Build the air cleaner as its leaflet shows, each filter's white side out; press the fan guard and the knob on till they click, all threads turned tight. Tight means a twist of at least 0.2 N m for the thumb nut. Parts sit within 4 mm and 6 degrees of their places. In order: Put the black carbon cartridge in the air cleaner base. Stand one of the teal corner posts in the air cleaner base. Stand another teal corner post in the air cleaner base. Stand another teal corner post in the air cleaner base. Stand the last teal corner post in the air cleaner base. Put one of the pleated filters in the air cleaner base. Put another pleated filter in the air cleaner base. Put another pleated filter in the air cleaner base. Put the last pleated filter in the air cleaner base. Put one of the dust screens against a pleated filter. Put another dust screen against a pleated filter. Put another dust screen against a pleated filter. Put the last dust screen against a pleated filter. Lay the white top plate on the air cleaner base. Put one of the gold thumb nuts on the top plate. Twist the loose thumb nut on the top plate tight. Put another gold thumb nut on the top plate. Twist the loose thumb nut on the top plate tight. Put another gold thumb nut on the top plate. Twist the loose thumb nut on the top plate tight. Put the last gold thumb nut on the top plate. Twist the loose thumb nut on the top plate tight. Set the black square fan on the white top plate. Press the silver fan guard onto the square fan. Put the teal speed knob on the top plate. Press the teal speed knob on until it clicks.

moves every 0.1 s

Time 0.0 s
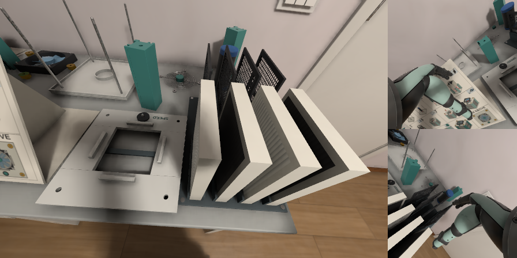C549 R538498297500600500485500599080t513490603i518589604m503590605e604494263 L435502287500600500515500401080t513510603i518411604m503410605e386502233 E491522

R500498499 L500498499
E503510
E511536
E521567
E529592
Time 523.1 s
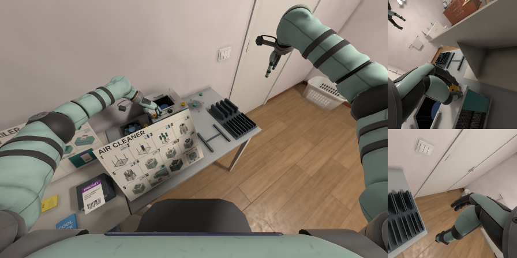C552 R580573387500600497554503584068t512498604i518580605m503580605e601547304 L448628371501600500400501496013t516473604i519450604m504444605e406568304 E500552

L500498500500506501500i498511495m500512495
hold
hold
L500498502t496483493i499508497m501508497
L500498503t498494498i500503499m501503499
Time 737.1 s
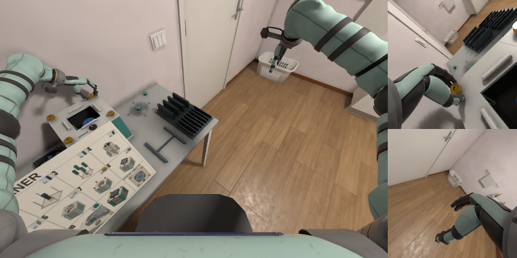C555 R580572381499600497554503584068t512498604i518580605m503580605e605542299 L377607375500600500438500422032t516483604i517438605m503440605e389556292 E500552

Li500499500m501498500
Li500501500
hold
L501498498500495500500
L500498499500482500500
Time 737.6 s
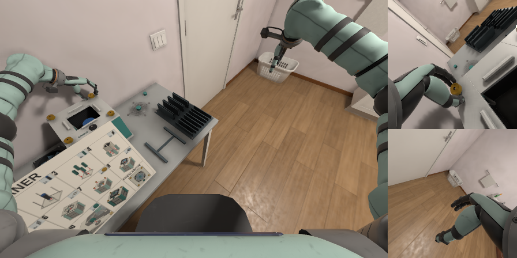C555 R580572381499600497554503584068t512498604i518580605m503580605e605542299 L377607375500600499443500418034t513484604i517437605m504438605e387556290 E500552

L501498498500469500500e475489473
L501498497500461500500
L501498497501456500500
L502498498501454500500
L503498499501456500500
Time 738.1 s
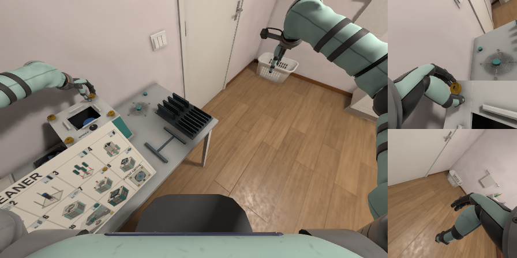C555 R580572382499600497554503584068t512498604i518580605m503580605e605542299 L377607375500600499518499402034t513484604i517437605m504438605e378547280 E500552

L502498500501460500500
L501498500501467500500
L500497500500482500500
L500497499
L500498498500499501500
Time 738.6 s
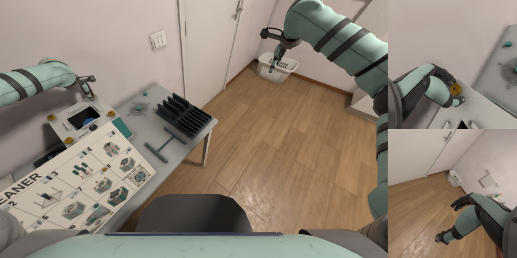C555 R580573382499600497554503584068t512498604i518580605m503580605e605542299 L377607375501600500553500415034t513484604i517437605m504438605e380544282 E500552

hold
hold
Lt500497500i500503500m500503500
Lt500491500i500509500m500509500
Lt500498500i500501500m499500500
Lt500489498i500506499m500503499
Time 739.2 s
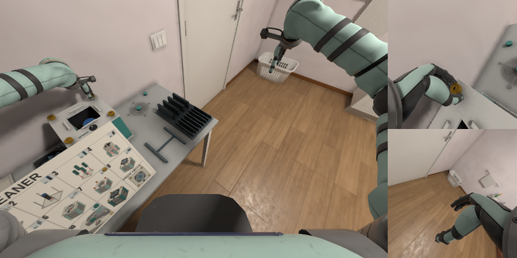C555 R580573382499600497554503584068t512498604i518580605m503580605e605542299 L377607375500600500554500416023t513479604i517442605m504443605e380544283 E500552

Lt499499500i500503500m500503500
Lt499502500
Li500498501m500504501
Lt501492498i500505498m500501499
Lt502479494i500513496m500505498
